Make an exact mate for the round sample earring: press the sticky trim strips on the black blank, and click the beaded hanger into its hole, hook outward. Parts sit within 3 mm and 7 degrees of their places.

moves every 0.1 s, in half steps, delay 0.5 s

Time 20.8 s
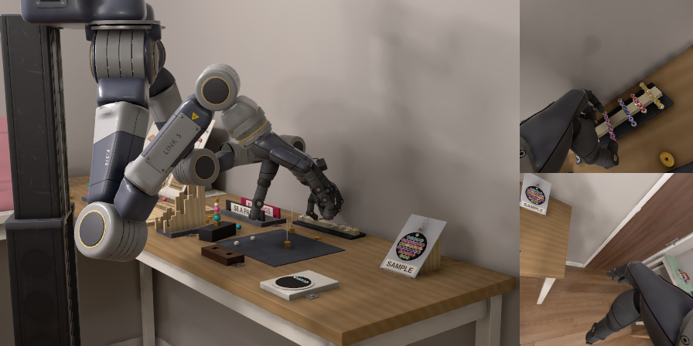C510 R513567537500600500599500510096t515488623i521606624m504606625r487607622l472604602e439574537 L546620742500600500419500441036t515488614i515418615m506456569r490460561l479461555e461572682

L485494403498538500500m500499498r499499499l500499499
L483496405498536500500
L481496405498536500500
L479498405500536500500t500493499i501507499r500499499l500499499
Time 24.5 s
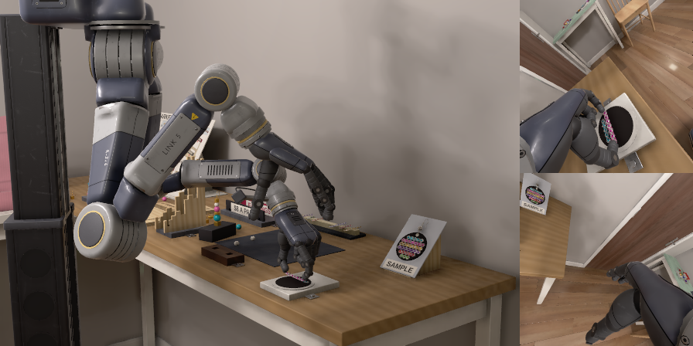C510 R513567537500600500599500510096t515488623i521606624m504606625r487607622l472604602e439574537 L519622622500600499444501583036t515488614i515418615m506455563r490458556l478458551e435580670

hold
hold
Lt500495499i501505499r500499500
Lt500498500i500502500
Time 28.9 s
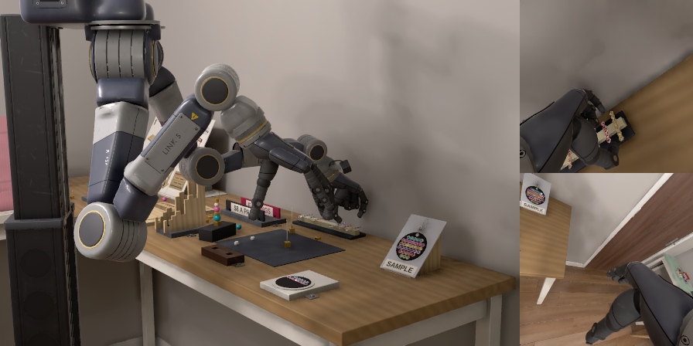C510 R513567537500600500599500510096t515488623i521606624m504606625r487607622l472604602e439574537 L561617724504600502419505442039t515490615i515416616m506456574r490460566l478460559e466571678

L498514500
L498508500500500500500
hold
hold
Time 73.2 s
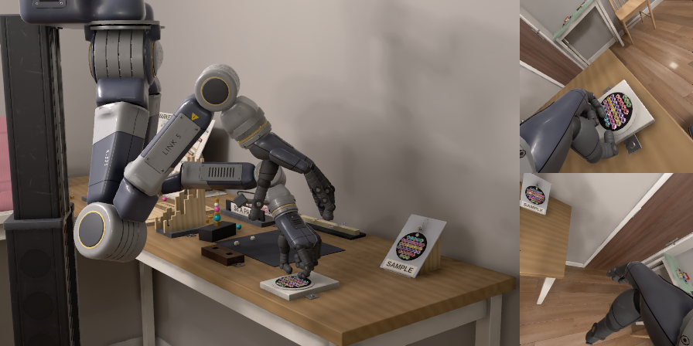C510 R513567537500600500599500510096t515488623i521606624m504606625r487607622l472604602e439574537 L520625628500600500444500583013t517473607i517433608m506456575r490459566l479460559e433580670

L489476588498462502500t500500501i500500501
L489476588496464502500t500499500
L487478588496464502500
L487480586498464502500
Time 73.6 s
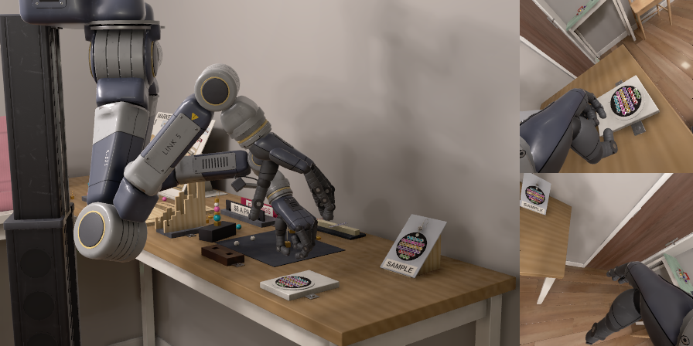C510 R513567537500600500599500510096t515488623i521606624m504606625r487607622l472604602e439574537 L519617639499600498431501572010t517471606i518435607m506456573r490460566l478461559e428580669

L487480586498464502500
L489480588496464502500
L489482588496462502500i500500499
L489480588498462502500
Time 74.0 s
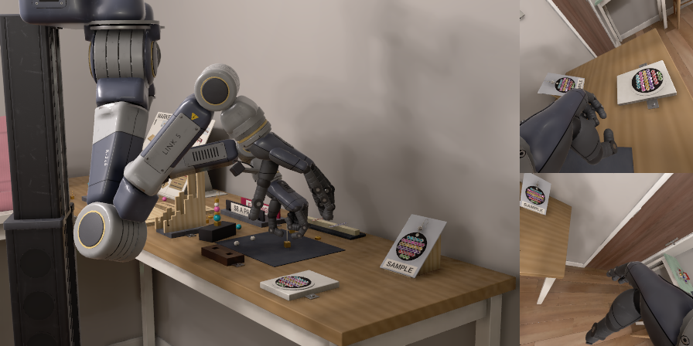C510 R513567537500600500599500510096t515488623i521606624m504606625r487607622l472604602e439574537 L517611659498600495413501549010t517471607i518435608m506456574r490460566l478461560e423579667

L487482586498464500500
L487482586496464500500
L487482588496464500500
L487484588498462500500
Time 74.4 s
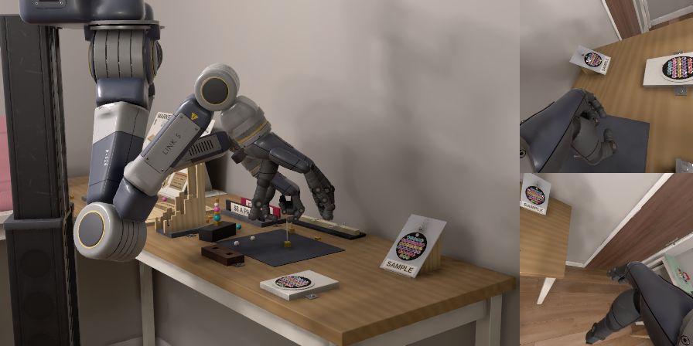C510 R513567537500600500599500510096t515488623i521606624m504606625r487607622l472604602e439574537 L514607678498600492403500523010t517471606i518435608m506456574r490460566l478461560e422579665

L487484588498462500500
L487482586496464500500
L487482586496464498500
L487482586498462498500
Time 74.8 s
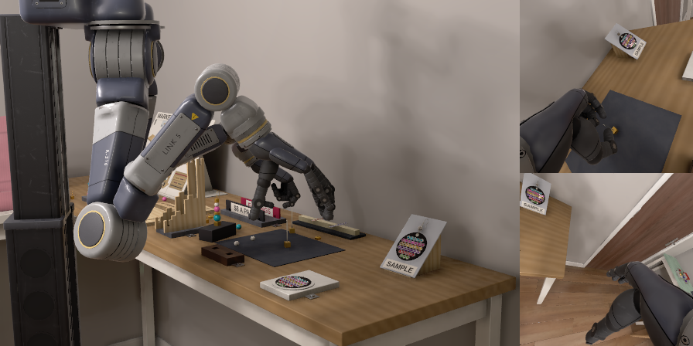C510 R513567537500600500599500510096t515488623i521606624m504606625r487607622l472604602e439574537 L512602698501599488400500494010t517471606i518435607m506456574r490460566l478461560e426579665

L487482586498462498500
L487484586498464498500
L487484586498464498500
L487482586498464498500
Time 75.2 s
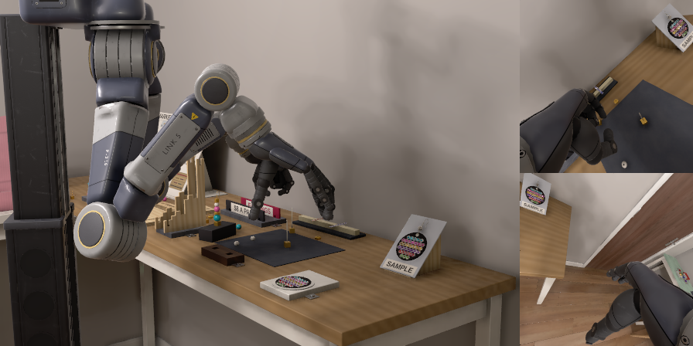C510 R513567537500600500599500510096t515488623i521606624m504606625r487607622l472604602e439574537 L510599717505599486406500466010t517471606i518435607m506456574r490460566l478461560e433580668

L487482586498462498500
L487482586498462498500
L487482584498464498500
L485482584500464498500
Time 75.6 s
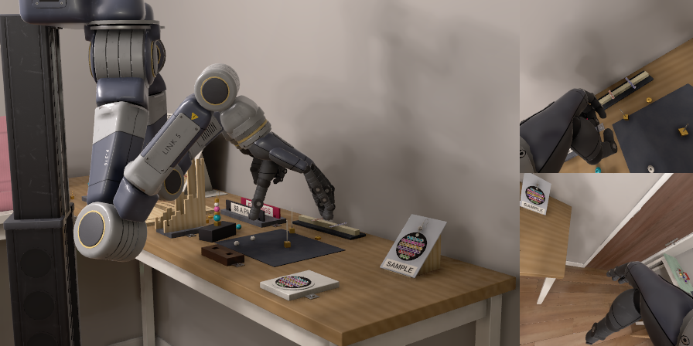C510 R513567537500600500599500510096t515488623i521606624m504606625r487607622l472604602e439574537 L508595736510598486420500440010t517471606i518435607m506456574r490460566l478461560e442579673

L485482584500462496500
L487482584500462496500
L487482584500462498500
L487482584500464498500
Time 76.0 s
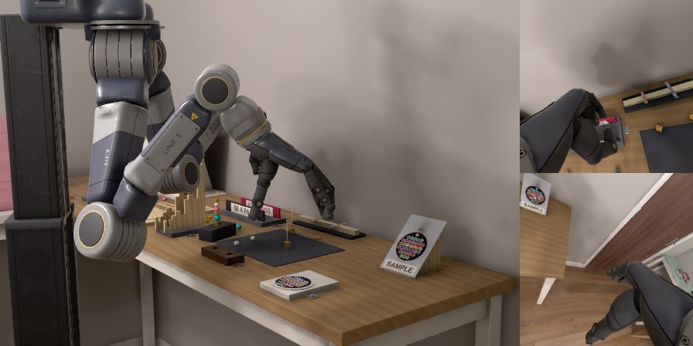C510 R513567537500600500599500510096t515488623i521606624m504606625r487607622l472604602e439574537 L506591756516598487440499420010t517471606i518435607m506456574r490460566l478461560e452576681

L487482584500464496500
L487482582502462496500
L487482582502462496500
L489482582502464496500
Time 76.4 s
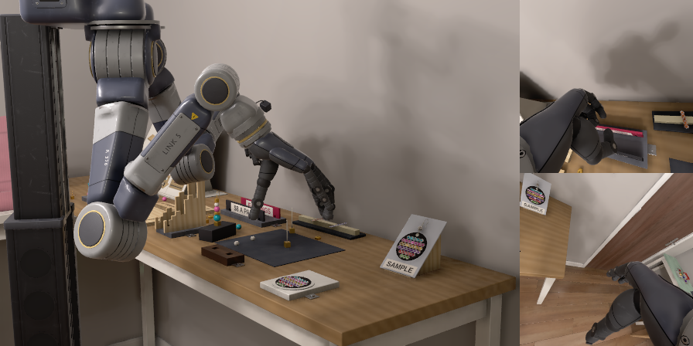C510 R513567537500600500599500510096t515488623i521606624m504606625r487607622l472604602e439574537 L503588775522597491465499406010t517471606i518435607m506456574r490460566l478461560e460571690

L489482578502464496500
L490482572502466498500
L490486560502474498500
L493488544502480498500
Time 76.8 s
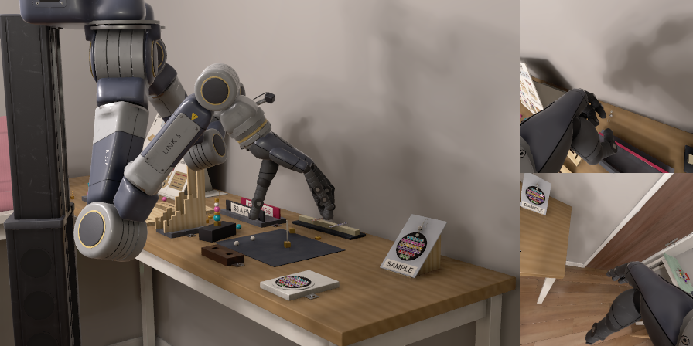C510 R513567537500600500599500510096t515488623i521606624m504606625r487607622l472604602e439574537 L501584794525597497493499400010t517471606i518435607m506456574r490460566l478461560e467564700

L495492524502488498500
L498496508500496500500
hold
hold
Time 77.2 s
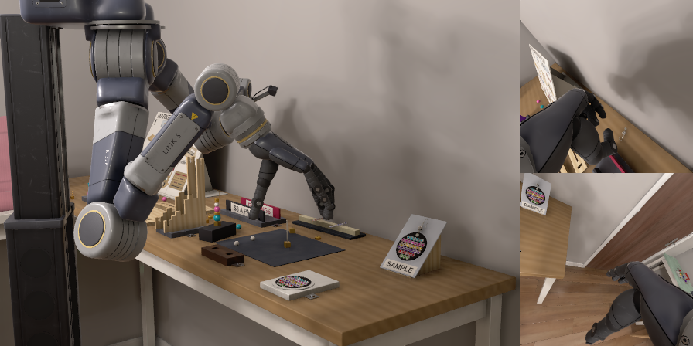C510 R513567537500600500599500510096t515488623i521606624m504606625r487607622l472604602e439574537 L499581810528596504517499402010t517471606i518435607m506456574r490460566l478461560e471553711

L498498496
hold
hold
Le520490493
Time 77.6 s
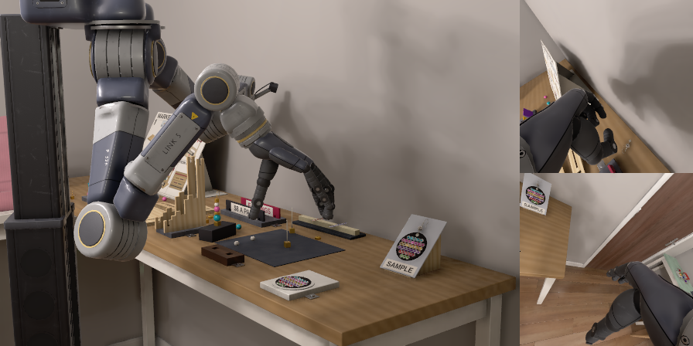C510 R513567537500600500599500510096t515488623i521606624m504606625r487607622l472604602e439574537 L499579819528596508530499405010t517471606i518435607m506456574r490460566l478461560e471548716

Le534480487
Le536476487
Le534474489
Le532472491
Le530470491
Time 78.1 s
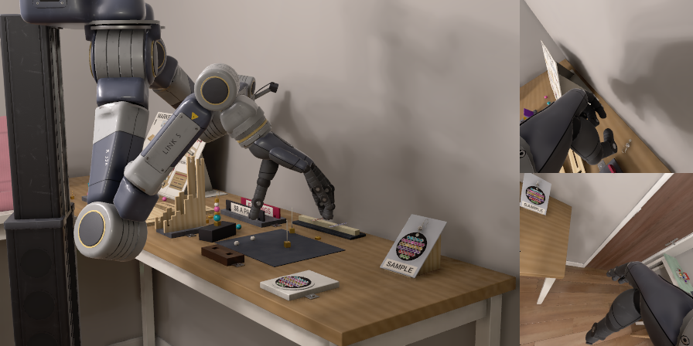C510 R513567537500600500599500510096t515488623i521606624m504606625r487607622l472604602e439574537 L498579819528596508530499405010t517471606i518435607m506456574r490460566l478461560e471548716

Le528466493
Le526464495
Le526462495
Le524460497
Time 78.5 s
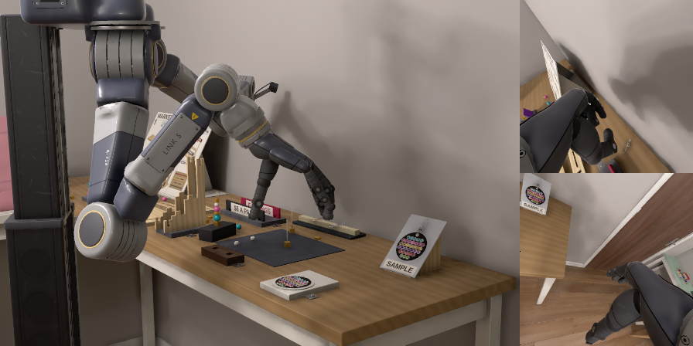C510 R513567537500600500599500510096t515488623i521606624m504606625r487607622l472604602e439574536 L499579819528596508530499404010t517471606i518435607m506456574r490460566l478461560e479543713

Le520460499
Le516458501
hold
hold
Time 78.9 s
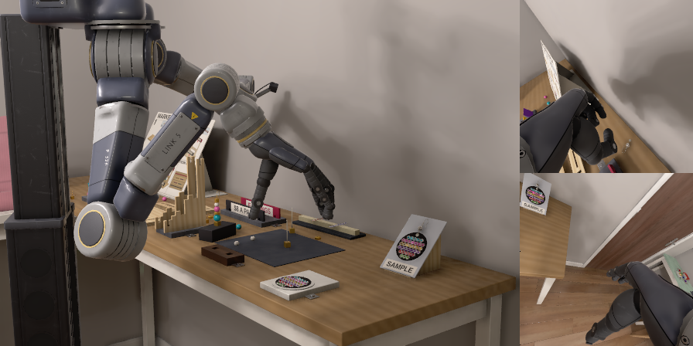C510 R513567537500600500599500510096t515488623i521606624m504606625r487607622l472604602e439574537 L498579819528596508530499405010t517471606i518435607m506456574r490460566l478461560e485536712

Le502496498
hold
hold
hold
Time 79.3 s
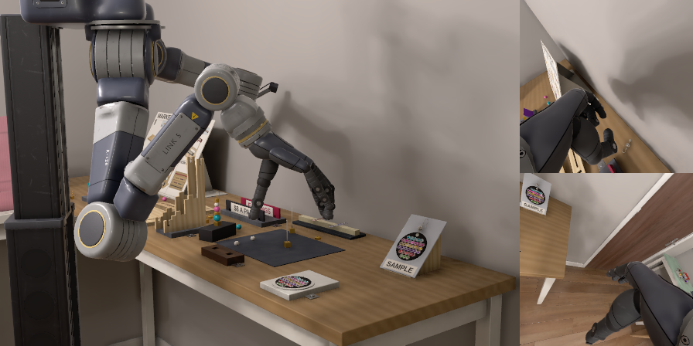C510 R513567537500600500599500510096t515488623i521606624m504606625r487607622l472604602e439574537 L498579819528596508530499405010t517471606i518435607m506456574r490460566l478461560e490527712

R498504498 L498502498
R498514498e500514498 L498512498e500516500
R498526498e502528494 L498524500e500528500
R498538498e502538496 L498536498e500538500
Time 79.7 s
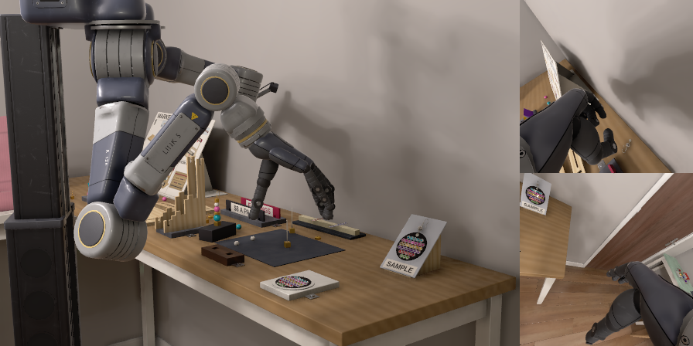C510 R513567537500600500599500510096t515488623i521606624m504606625r487607622l472604602e439574537 L498579819528596508530499405010t517471606i518435607m506456574r490460566l478461560e490525712

R498546498e500544506 L498544498e500544498
R498552498e498546514 L498550498e498548500
R498546498e498542506 L498544500e500544500
R496542500e500540502 L498540500e500542500
R496540498e500540500 L498538498e500542498
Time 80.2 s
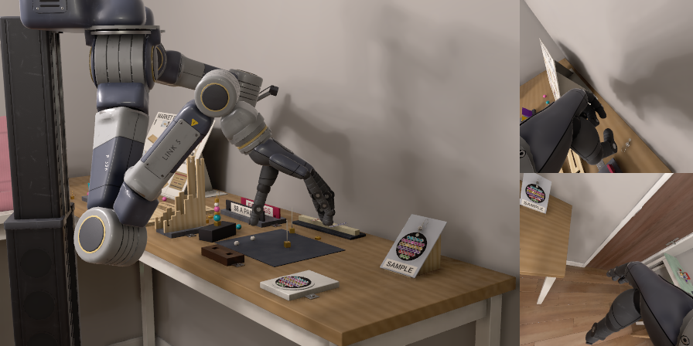C510 R513570537500600500599500510096t515488623i521606624m504606625r487607622l472604602e439578537 L498583819528596508530499405010t517471606i518435607m506456574r490460566l478461560e490529712

R498538498e502538496 L498536496e502540498
R498538498e502538496 L498536498e502538498
R498538498e502540498 L498536498e500540500
R498538498e502540498 L498538498e500542498
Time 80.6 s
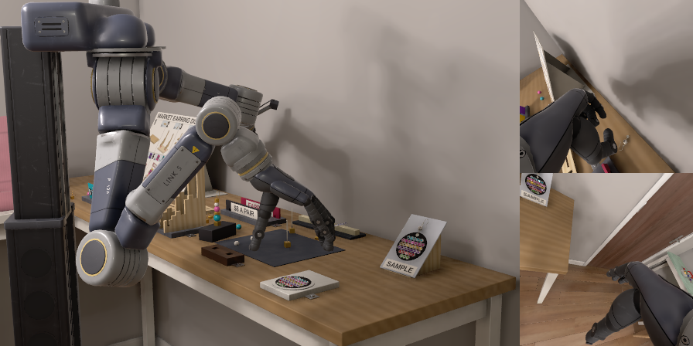C510 R513581537500600500599500510096t515488623i521606624m504606625r487607622l472604602e439588539 L498593819528596508530499405010t517471606i518435607m506456574r490460566l478461560e490538712

R498542500e500540500 L498540498e500542498
R498540500e500540498 L498538498e500540500
R498538498e502538496 L498536498e500540500
R498538498e502538496 L498536498e500540500
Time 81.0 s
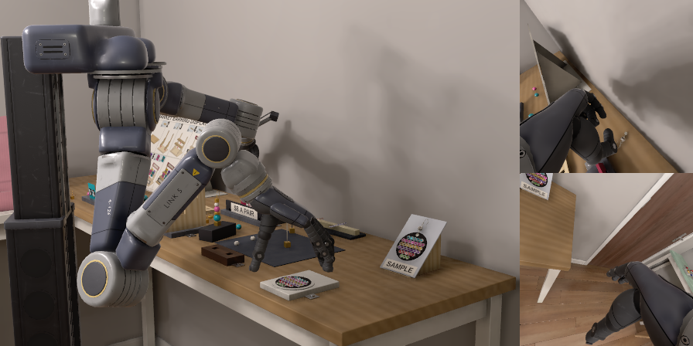C510 R513590537500600500599500510096t515488623i521606624m504606625r487607622l472604602e439597539 L498602819528596508530499405010t517471606i518435607m506456574r490460566l478461560e490547712

R498540498e500540498 L498536498e500540500
R498534498e502538492 L498532500e502538500
R498524498e505530480 L498524500e502532500
R498514498e505518484 L498512498e502518498
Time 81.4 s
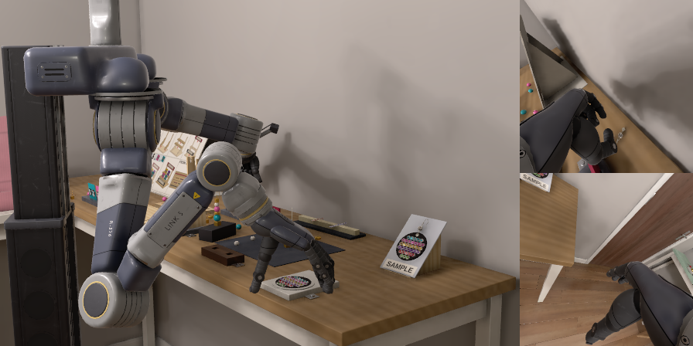C510 R513599537500600500599500510096t515488623i521606624m504606625r487607622l472604602e439606539 L498611819528596508530499405010t517471606i518435607m506456574r490460566l478461560e490557712

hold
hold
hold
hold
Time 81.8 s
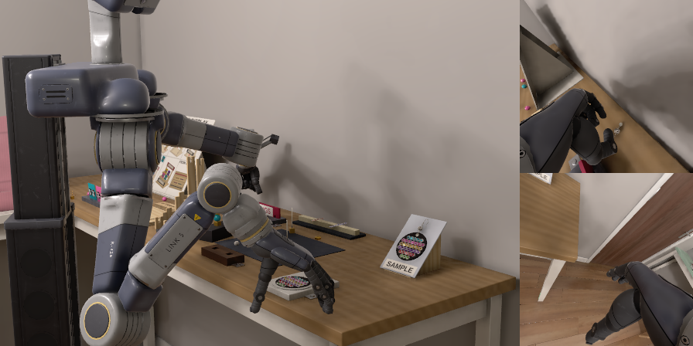C510 R513608537500600500599500510096t515488623i521606624m504606625r487607622l472604602e439615539 L498620819528596508530499405010t517471606i518435607m506456574r490460566l478461560e490565712

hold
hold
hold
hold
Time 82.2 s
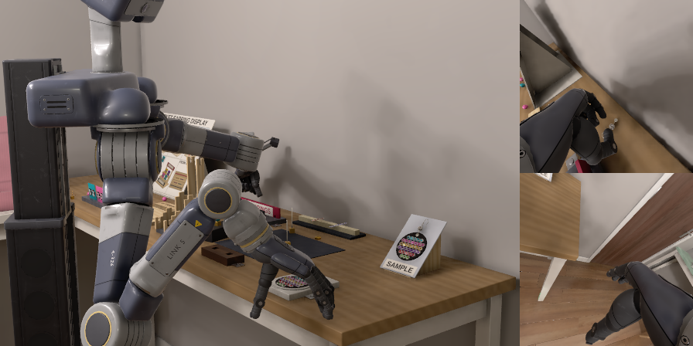C510 R513609537500600500599500510096t515488623i521606624m504606625r487607622l472604602e439617536 L498621819528596508530499405010t517471606i518435607m506456574r490460566l478461560e490568712

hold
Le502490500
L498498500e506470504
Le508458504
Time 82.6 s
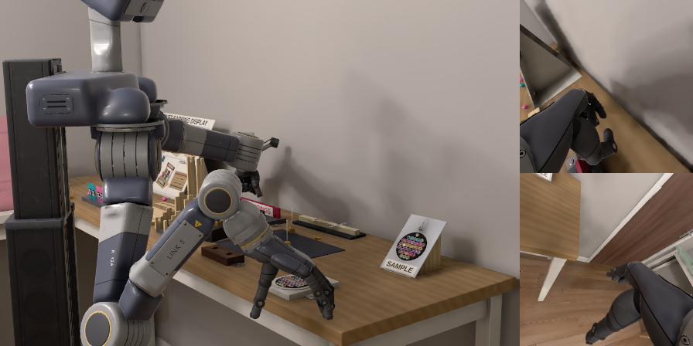C510 R513609537500600500599500510096t515488623i521606624m504606625r487607622l472604602e439617537 L498621819528596508530499405010t517471606i518435607m506456574r490460566l478461560e490568712

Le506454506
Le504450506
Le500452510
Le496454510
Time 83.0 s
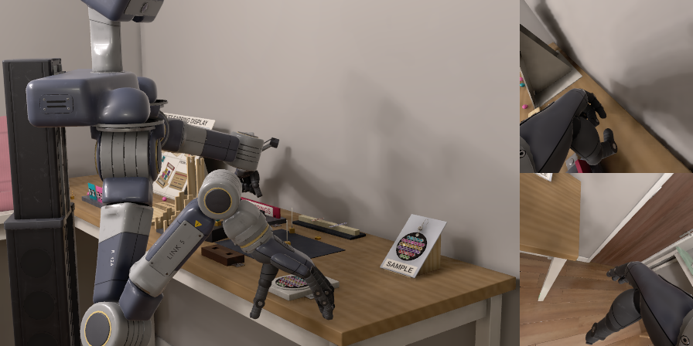C510 R513609537500600500599500510096t515488623i521606624m504606625r487607622l472604602e439617537 L498622819528596508530499405010t517471606i518435607m506456574r490460566l478461560e490567712

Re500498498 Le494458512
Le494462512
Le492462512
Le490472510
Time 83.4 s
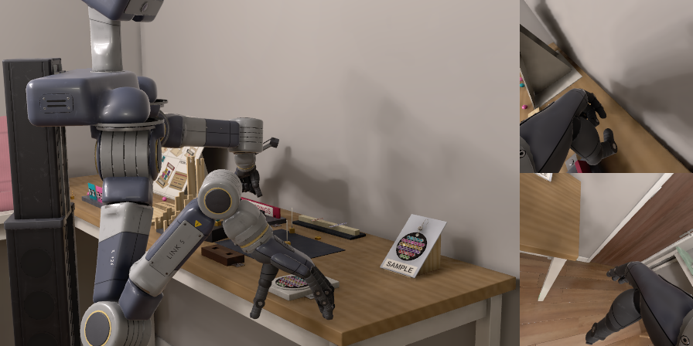C510 R513609537500600500599500510096t515488623i521606624m504606625r487607622l472604602e439617537 L498622819528596508530499405010t517471606i518435607m506456574r490460566l478461560e492556714

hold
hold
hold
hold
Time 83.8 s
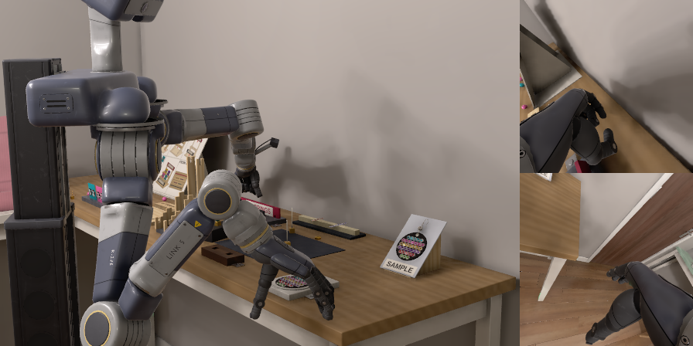C510 R513609537500600500599500510096t515488623i521606624m504606625r487607622l472604602e439617537 L498622819528596508530499405010t517471606i518435607m506456574r490460566l478461560e490547716

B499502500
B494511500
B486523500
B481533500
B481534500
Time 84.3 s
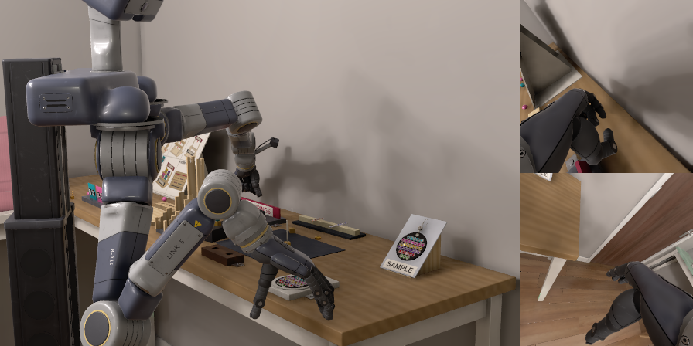C510 R513609537500600500599500510096t515488623i521606624m504606625r487607622l472604602e439617537 L498622819528596508530499405010t517471606i518435607m506456574r490460566l478461560e489543718

B485526500
B493512500
hold
hold
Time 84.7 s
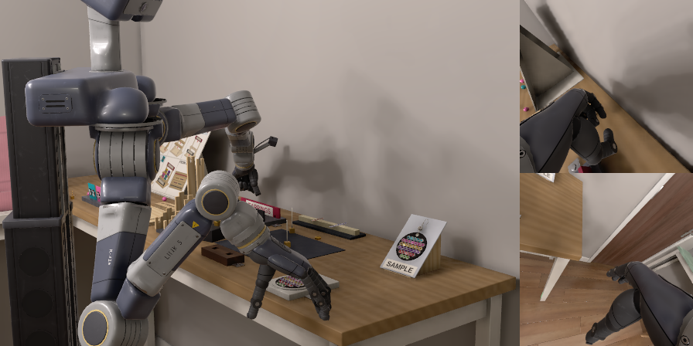C510 R511610540499600501599501510096t515488623i521606624m504606625r487607622l472604602e435617542 L496621823527596508530500405010t517471606i518435607m506456574r490460566l478461560e486543722

L502494494
hold
hold
hold
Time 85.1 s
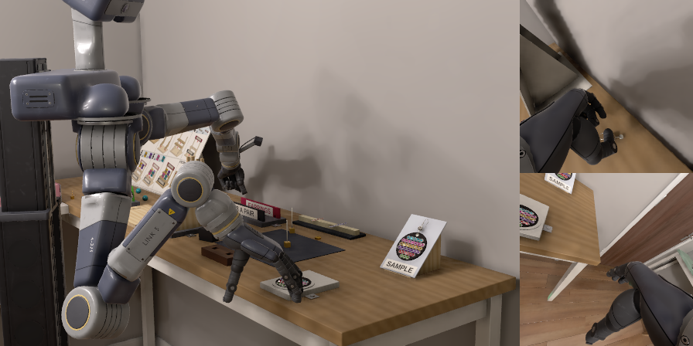C510 R501608554500600499599500510096t515488623i521606624m504606625r487607622l472604602e428617552 L486623836528596507530498405010t517471606i518435607m506456574r490460566l478461560e478543733

hold
hold
hold
L496500498500504502500
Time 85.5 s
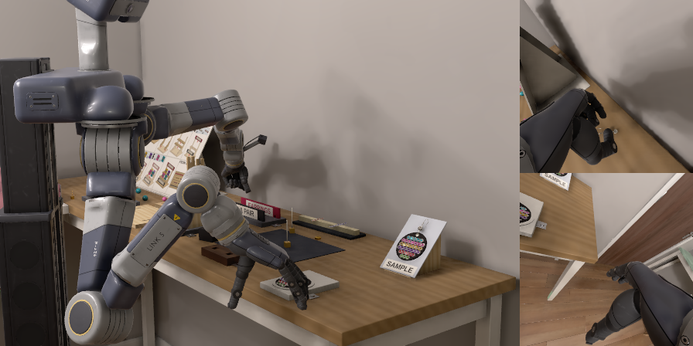C510 R503610551500600500599500510096t515488623i521606624m504606625r487607622l472604602e428617552 L489621833527596508530499405010t517471606i518435607m506456574r490460566l478461560e479543732

L496504498498510506500
L496506496498518512500
L498510494497522516500
L498512494497522516500
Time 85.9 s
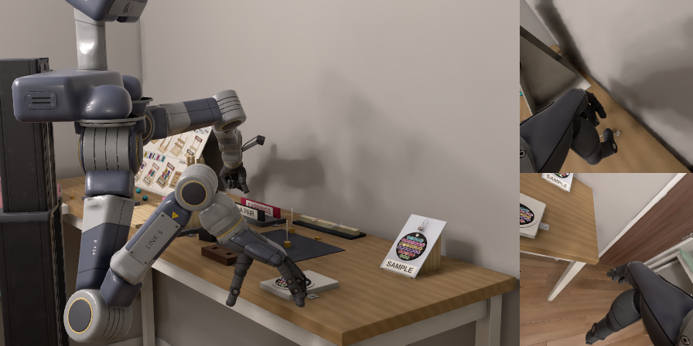C510 R502609552500600500599500510096t515488623i521606624m504606625r487607622l472604602e428617552 L488621834528596508530499405010t517471606i518435607m506456574r490460566l478461560e479543732

L496516494500522514500
L498520494500518510500
L498522496500512508500
L498522496500506504500
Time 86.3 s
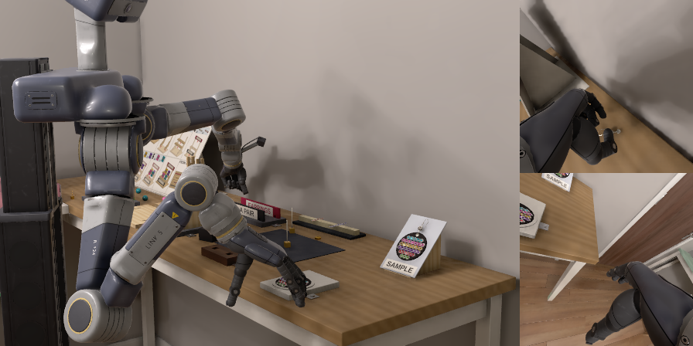C510 R502609552500600500599500510096t515488623i521606624m504606625r487607622l472604602e428617552 L487623834523597505522499403010t517471606i518435607m506456574r490460566l478461560e478543733

L498520496500502502500
L498510498
hold
hold
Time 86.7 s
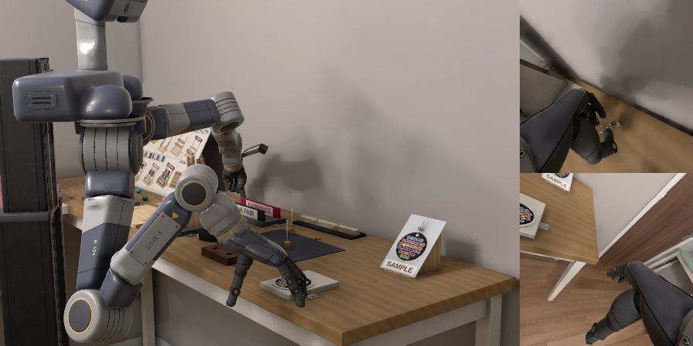C510 R502609552500600500599500510096t515488623i521606624m504606625r487607622l472604602e428617552 L487627832513599501507500400010t517471606i518435607m506456574r490460566l478461560e477545735

L498498498
hold
hold
L498498496e498490504
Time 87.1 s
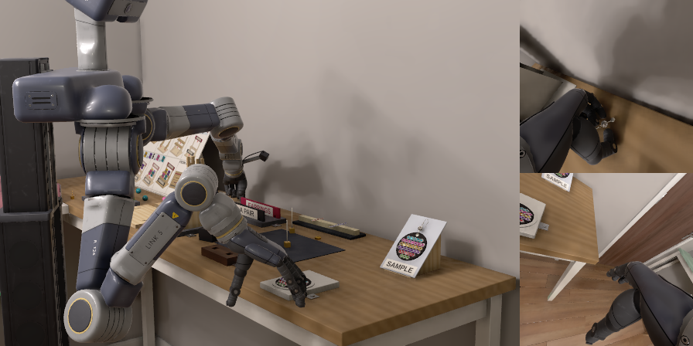C510 R502609552500600500599500510096t515488623i521606624m504606625r487607622l472604602e428617552 L487631832511599500504500400010t517471606i518435607m506456574r490460566l478461560e476548735

Le498492502
hold
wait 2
Lt500495500i500504500
hold
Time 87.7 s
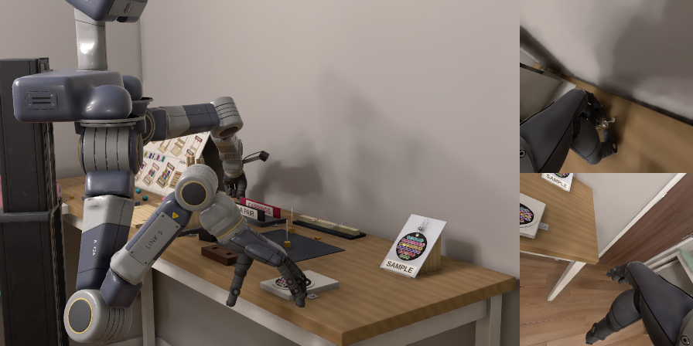C510 R502609552500600500599500510096t515488623i521606624m504606625r487607622l472604602e428616552 L487631832511599500504500400010t517471606i518435607m506456574r490460566l478461560e476547735

Li500505500
Li500505500
hold
Lt500499500i500505500
Lt500502500i500501500
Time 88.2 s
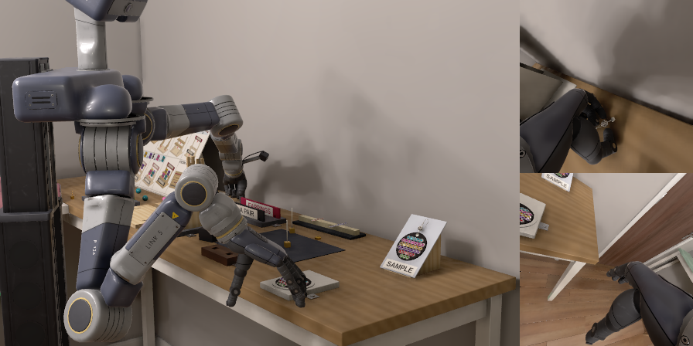C510 R502609552500600500599500510096t515488623i521606624m504606625r487607622l472604602e428616552 L487631832511599500504500400007t517469606i518437608m506456574r490460566l478461560e476547735

Lt500501499m500500498r500500498l501499499
L498496498t500499499i500502499l501499498
L498490498m500500497r500500497
L498484498l500500498
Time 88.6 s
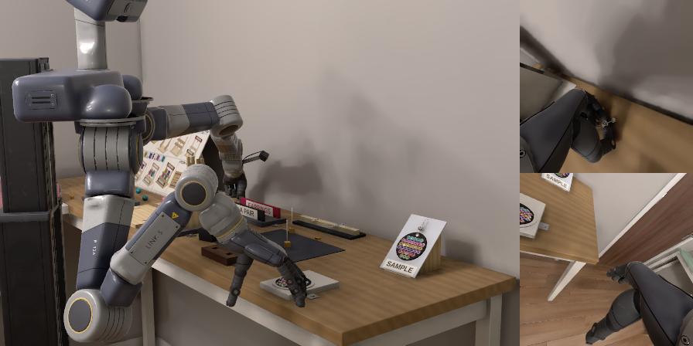C510 R502609552500600500599500510096t515488623i521606624m504606625r487607622l472604602e428616552 L487631832511599500504500400002t517466606i518441608m506456574r490460566l478461560e476547735

L498480498
L498474498m500500499
L498468498
L498472498
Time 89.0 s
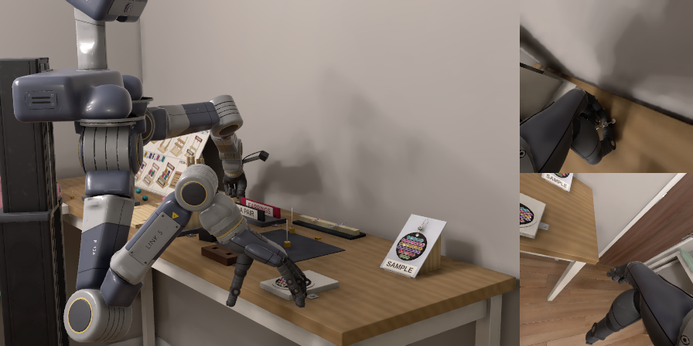C510 R502609552500600500599500510096t515488623i521606624m504606625r487607622l472604602e428616552 L487631832511599500504500400002t517467606i518443608m506456572r490460565l479461558e476547735

L498486498
hold
hold
R498496498 L498496498
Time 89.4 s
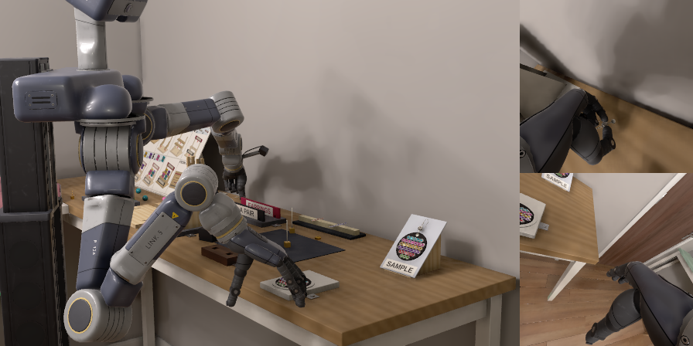C510 R502609552500600500599500510096t515488623i521606624m504606625r487607622l472604602e428616552 L487626832511599500504500400001t517466606i518443608m506456571r490460563l479461557e477544735

R498488498e502488496 L498486498e500486500
R498476498e500474500 L498472498e498472502
R498462498e500462500 L498460498e500464500
R498452500e502456494 L498452498e502458498
R498448500e504452488 L498448498e502454498
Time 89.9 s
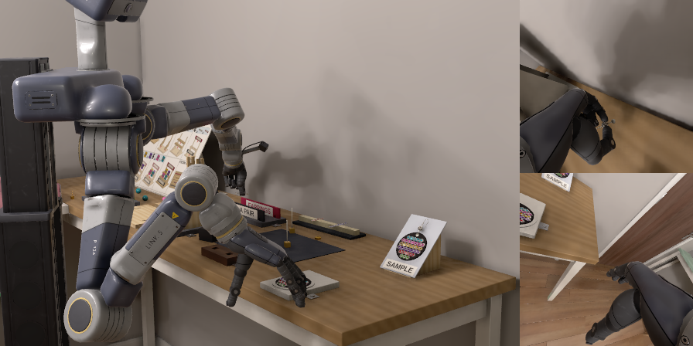C510 R502609552500600500599500510096t515488623i521606624m504606625r487607622l472604602e428616552 L487623832511599500504500400001t517466606i518443608m506456570r490460563l479461557e477542734

R498452498e504454490 L498450498e500456498
R498458498e502458496 L498454498e500460500
R498460498e500460500 L498458498e500462500
R498460498e500460500 L498458498e500462500
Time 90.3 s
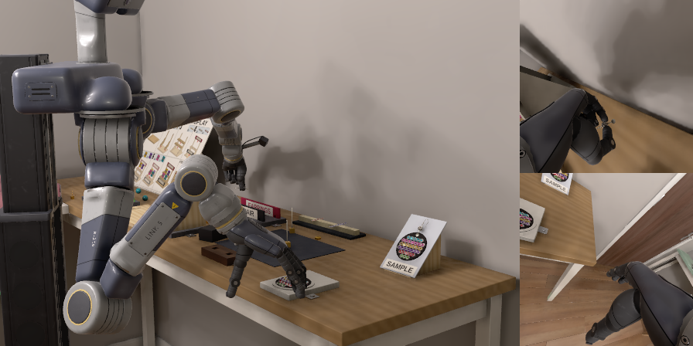C510 R502604551500600500599500510096t515488623i521606624m504606625r487607622l472604602e428611551 L487618832511599500504500400001t517466606i518443608m506456570r490460563l479461557e477536734

R498460498e500460500 L498460498e500462500
R498462498e500460502 L498460498e500462500
R498460498e500460500 L498458500e500462500
R498460498e500460500 L498458500e500462500
